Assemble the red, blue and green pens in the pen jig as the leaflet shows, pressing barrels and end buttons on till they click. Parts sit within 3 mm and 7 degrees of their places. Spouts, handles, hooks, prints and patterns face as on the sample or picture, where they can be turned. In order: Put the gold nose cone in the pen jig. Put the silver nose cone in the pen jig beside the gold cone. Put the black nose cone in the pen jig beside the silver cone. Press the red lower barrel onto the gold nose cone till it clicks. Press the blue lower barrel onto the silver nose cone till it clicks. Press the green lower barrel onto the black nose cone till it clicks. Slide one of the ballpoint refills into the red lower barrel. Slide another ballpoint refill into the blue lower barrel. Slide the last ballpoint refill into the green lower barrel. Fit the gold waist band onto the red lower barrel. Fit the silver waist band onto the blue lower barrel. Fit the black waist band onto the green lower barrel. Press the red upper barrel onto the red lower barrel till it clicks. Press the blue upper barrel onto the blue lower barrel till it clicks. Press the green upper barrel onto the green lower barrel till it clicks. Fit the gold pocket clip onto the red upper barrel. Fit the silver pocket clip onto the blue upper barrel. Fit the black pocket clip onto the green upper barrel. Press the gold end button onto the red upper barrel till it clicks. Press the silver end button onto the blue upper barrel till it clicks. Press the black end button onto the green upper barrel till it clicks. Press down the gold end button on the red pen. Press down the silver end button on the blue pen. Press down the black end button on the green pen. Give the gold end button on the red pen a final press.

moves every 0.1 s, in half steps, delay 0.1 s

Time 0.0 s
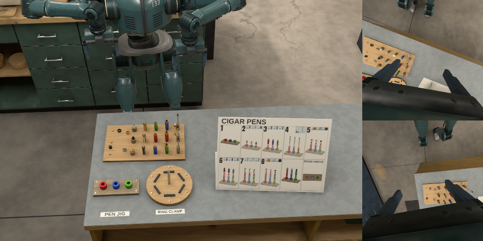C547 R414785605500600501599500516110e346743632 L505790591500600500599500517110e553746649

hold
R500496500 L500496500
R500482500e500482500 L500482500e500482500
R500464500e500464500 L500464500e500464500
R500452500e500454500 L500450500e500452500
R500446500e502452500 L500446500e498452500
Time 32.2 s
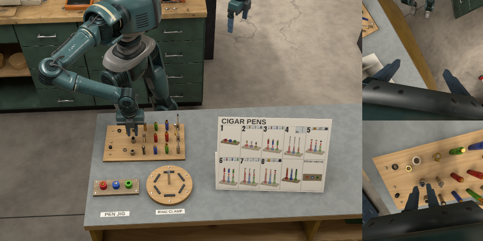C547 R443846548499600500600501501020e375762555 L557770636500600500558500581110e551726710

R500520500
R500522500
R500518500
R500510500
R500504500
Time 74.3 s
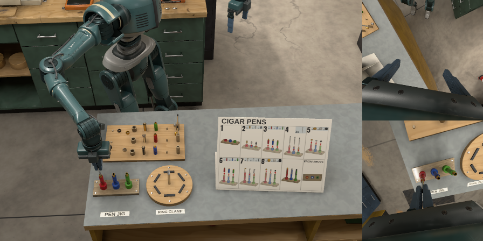C547 R417827491499600499600501501005e378760553 L557770636500600500558500581110e551726710

hold
R500500500
R500504500
R500508500
R500510500
R500510500
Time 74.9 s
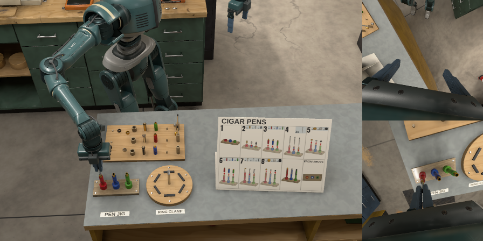C547 R417828491499600499600501501005e378760553 L557770636500600500558500581110e551726710

R500512500
R500512500
R500512500
R500512500
R500512500
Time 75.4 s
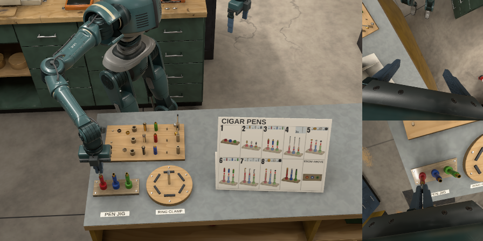C547 R417831491499600499600501501005e378760553 L557770636500600500558500581110e551726710

R500512500
hold
hold
R500500500
hold
R500500500500500500513
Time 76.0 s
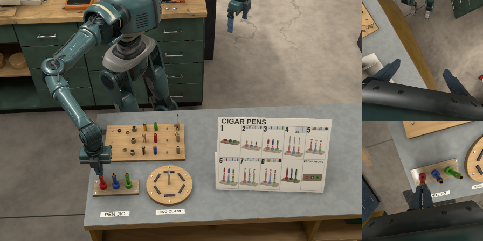C547 R417833491499600499600501501005e379760553 L557770636500600500558500581110e551726710

hold
hold
hold
hold
R500492500
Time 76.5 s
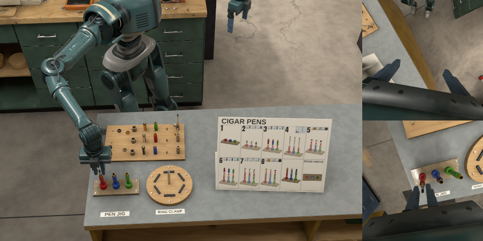C547 R417833491499600499600501501018e379760553 L557770636500600500558500581110e551726710

R500478500
R505458505
R514442512
R538440531
R561448549
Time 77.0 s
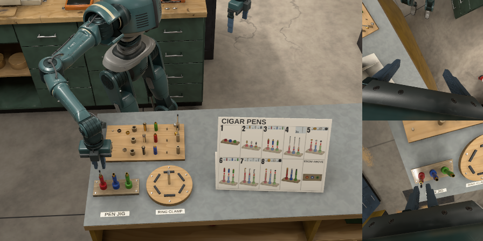C547 R419824492500600498600500501018e377760553 L557770636500600500558500581110e551726710

R579470562
R586488567
R591500572
R591504574
R591508574502500500500
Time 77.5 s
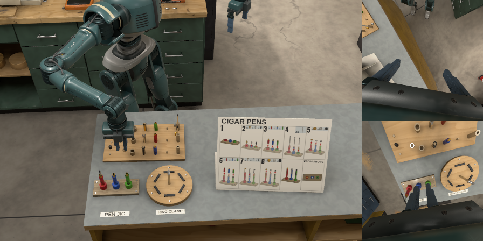C547 R440819509499600498600501501018e379759552 L557770636500600500558500581110e551726710

R591508572e548494482
R591508572502498498500e554490479 Le500496500
R590508572
R590506572502500498500
R591506572
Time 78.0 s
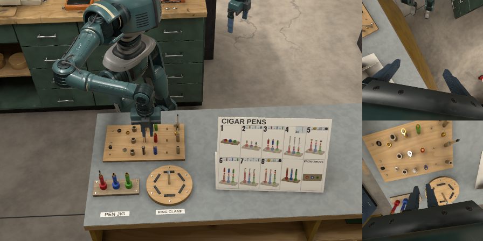C547 R464821528499600499600501502018e391758547 L557770636500600500558500581110e551725710

R590512572502500500500
R588516569e585498490
R577524561e580500493
R565530551e567506497
R541532533e545510497
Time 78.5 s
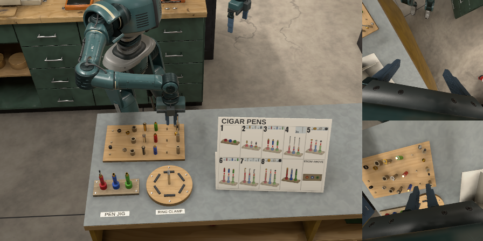C547 R486825545499600500600501501018e412758544 L557770636500600500558500581110e551725710

R521528518
R509518506
R504508503
hold
R498502500
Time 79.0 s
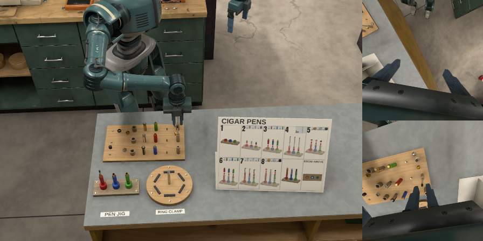C547 R491830549499600500600501501018e419760544 L557770636500600500558500581110e551725710

hold
hold
R500510500
R500520500
R500532500
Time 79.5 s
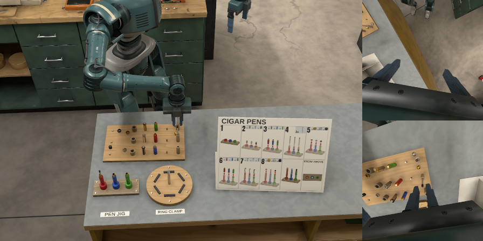C547 R491832549499600500600501501018e419760544 L557770636500600500558500581110e551725710

R500534500
R498528500
R500514500
R500506500
hold
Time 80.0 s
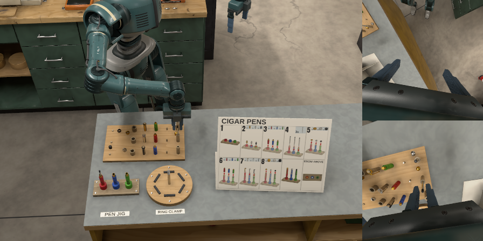C547 R491838549499600500600501501018e419763544 L557770636500600500558500581110e551725710

hold
R500500500500500500482
hold
hold
hold
hold
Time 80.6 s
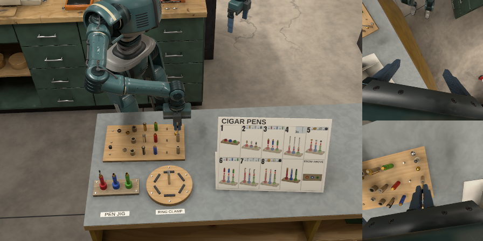C547 R490838549499600500600501501005e419763544 L557770636500600500558500581110e551725710

hold
hold
hold
R500490500
R500478500
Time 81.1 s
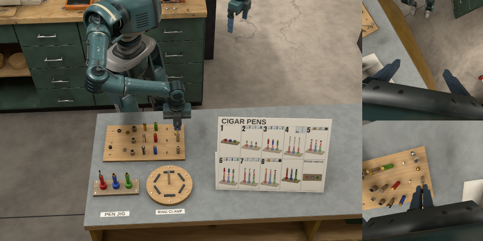C547 R490838549499600500600501501005e419763544 L557770636500600500558500581110e551725710

R500454500
R498432498
R487412490
R475406478
R456416458
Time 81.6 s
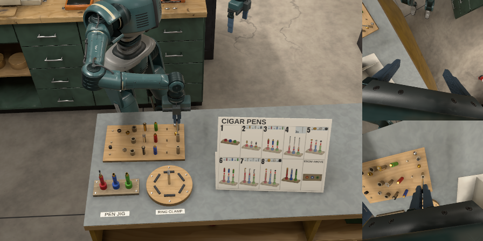C547 R490825548499600500600501501005e416758544 L557770636500600500558500581110e551725710

R439438441
R427460429e434486507
R421476424
R418484422
R416488421
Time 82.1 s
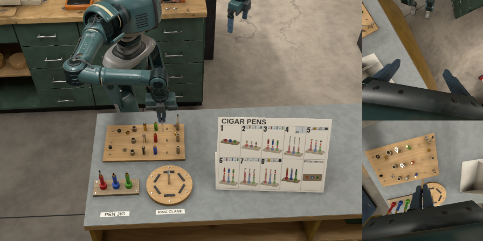C547 R474809533500600500600500501005e401754545 L557770636500600500558500581110e551726710

R416492419
R418492420
R418492422
R418492422
R416494419
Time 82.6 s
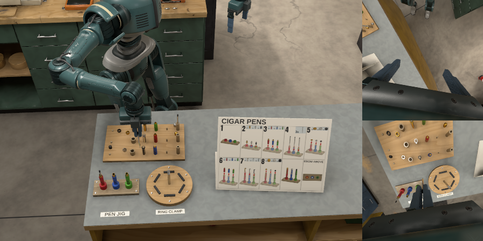C547 R452807512500600501600500501005e388756549 L557770636500600500558500581110e551726710

R420498422
R427508429
R439518441
R462524461
R481524481
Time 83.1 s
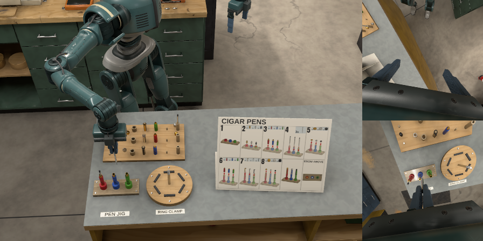C547 R432808494500600501600500501005e384757550 L557770636500600500558500581110e551726710

R493518493
R498510498
R500504500
hold
hold
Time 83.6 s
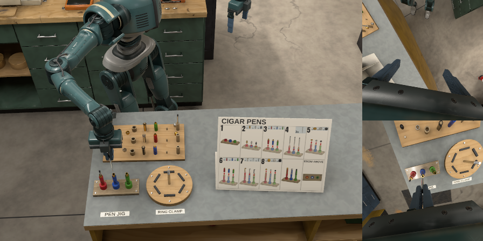C547 R429812491499600500600501501005e385758550 L557770636500600500558500581110e551726710

hold
R500506500
R502516500498500502500
R502524500
R502528502498500502500
R500526502
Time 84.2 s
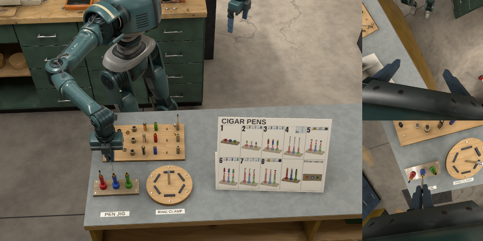C547 R430815491498600499600502501005e384758550 L557770636500600500558500581110e551726710

R500522500
R500516500e502496498
R502510500
hold
R500502500
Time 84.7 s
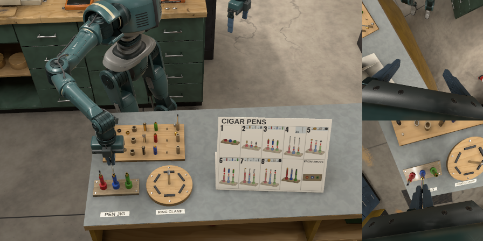C547 R430820491498600499600502501005e384758550 L557770636500600500558500581110e551725710

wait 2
R498502500
R498504498
R498508500
R500512500
R500522500
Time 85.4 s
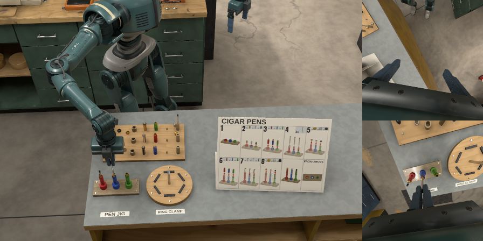C547 R429821491498600499600502501005e385759550 L557770636500600500558500581110e551725710

R500528500
R500528500
R500524500
hold
R500504500
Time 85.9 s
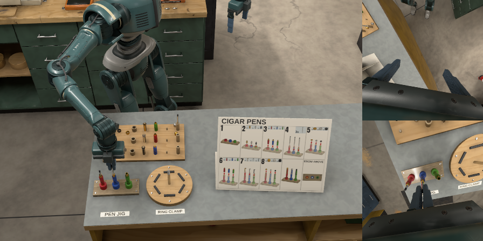C547 R429827491498600499600502501005e385760550 L557770636500600500558500581110e551725710

R500500500
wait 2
R500504500
R502508502
R502510502
R500512500
R500512500
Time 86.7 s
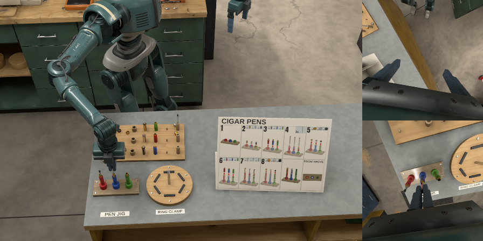C547 R430829491498600499600502501005e385760550 L557770636500600500558500581110e551725710

R500512500
R500512500
R500512500
R500512500
R500512500
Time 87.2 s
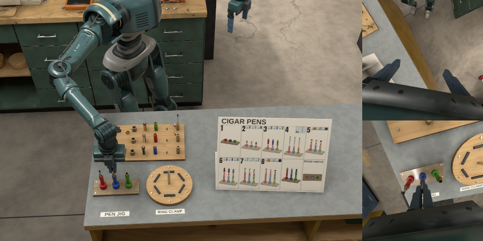C547 R429832491498600499600502501005e386761549 L557770636500600500558500581110e551725710

hold
hold
hold
R500500500500500500513
hold
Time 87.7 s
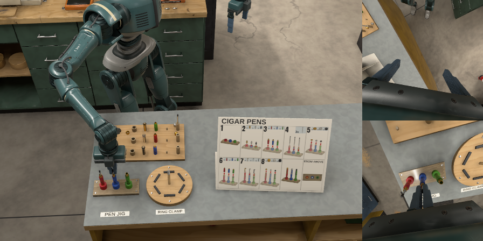C547 R429833491498600499600502501005e386761549 L557770636500600500558500581110e551725710

hold
hold
R500496500
R500486500
R504468503
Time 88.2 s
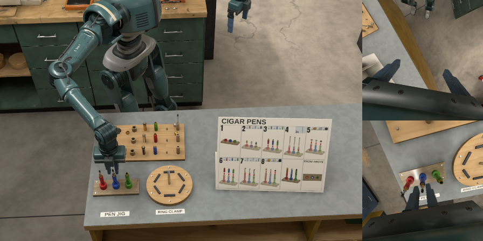C547 R429833491498600499600502501018e386761549 L557770636500600500558500581110e551725710

R507446509
R522438526
R540442551
R559460573
R569480584502500500500
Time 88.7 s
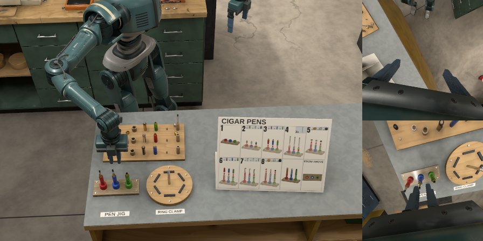C547 R434821497498600498600502501018e383759550 L557770636500600500558500581110e551725710

R572496589
R574504591e515494492 Le498500500
R574508591502500498500e526494490
R576506592e535494487
R574508591
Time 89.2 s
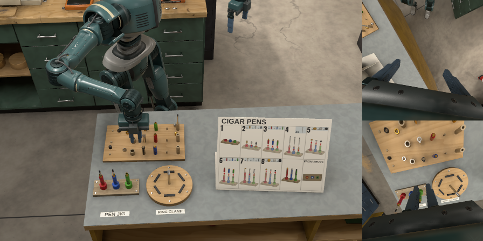C547 R453819519498600499600502501018e386758549 L557770636500600500558500581110e551725710

R574508591
R574508591
R574506591
R572508591
R572512589502500498500e577492490
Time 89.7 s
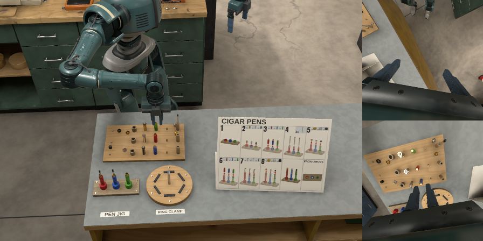C547 R472821543499600499600501501018e399757545 L557770636500600500558500581110e550725710

R569520584e580498493
R561526573e577502499
R545532556e557512499
R527530533e536512502
R512522514
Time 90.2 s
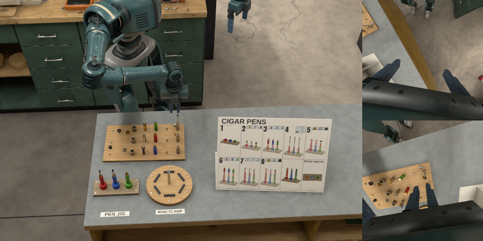C547 R489827563499600500600501501018e419758544 L557771636500600500558500581110e550725710

R503516505
hold
hold
R500500498
hold
hold
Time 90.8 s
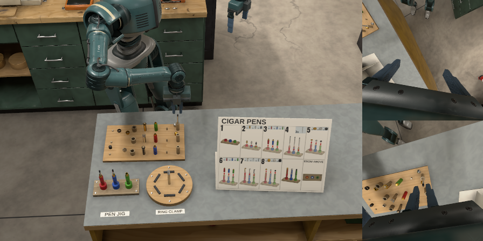C547 R491830565499600500600501501018e421759544 L557770636500600500558500581110e550725710

R500510500
R502522500
R502532500
R502534500
R500526500
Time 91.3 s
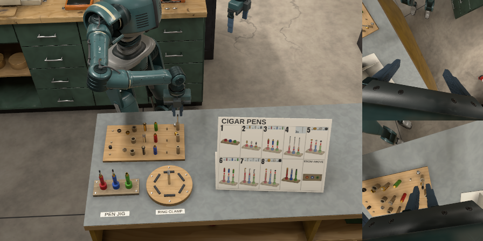C547 R491835565499600500600501501018e422761544 L557770636500600500558500581110e550725710

R500516502
hold
R500502500
hold
R500500498500500500482
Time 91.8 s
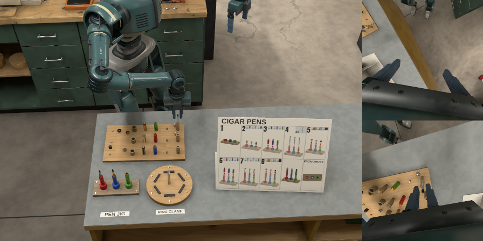C547 R491838565499600500600501501018e423763545 L557770636500600500558500581110e550725710

hold
R500500500
hold
hold
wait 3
R500490500
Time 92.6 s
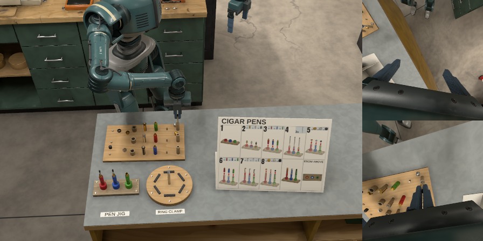C547 R491838565499600500600501501005e423763545 L557770636500600500558500581110e550725710

R500476500
R500452500
R498430498
R490410484
R479404468
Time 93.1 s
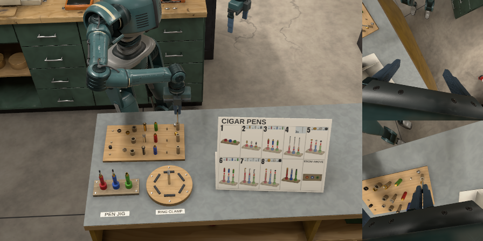C547 R491831565499600500600501501005e421759544 L557770636500600500558500581110e550725710

R462418445
R450440425e433478503
R440464409
R437478404
R435486400
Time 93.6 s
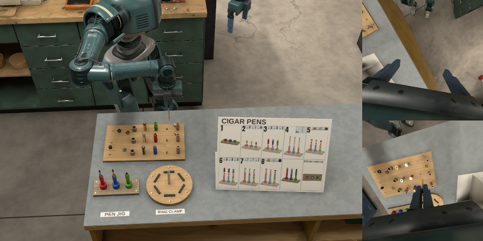C547 R481810550500600501600500502005e406753545 L557770636500600500558500581110e550726710

R435490400
R435492400
R435492400e466496509
R435492400e472496508
R437492400
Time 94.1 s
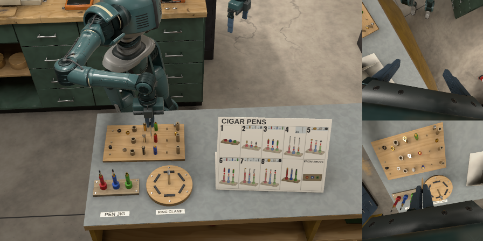C547 R463807524499600501600501502005e393755547 L557770636500600500558500581110e550726710

R435496402
R437498402
R442506411
R452516425
R468524450
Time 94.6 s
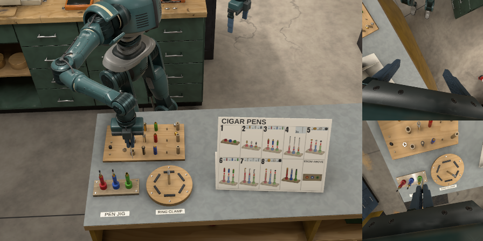C547 R447807499500600501600500501005e391755547 L557770636500600500558500581110e550725710

R485524471
R496518489
R501510496
hold
R500502500
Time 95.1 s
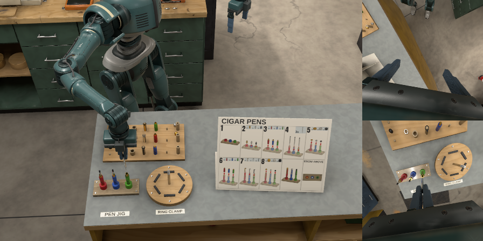C547 R442812491499600501600501501005e393756547 L557770636500600500558500581110e550725710

hold
hold
R500508502
R500516502498500500500
R500524502
R500526500
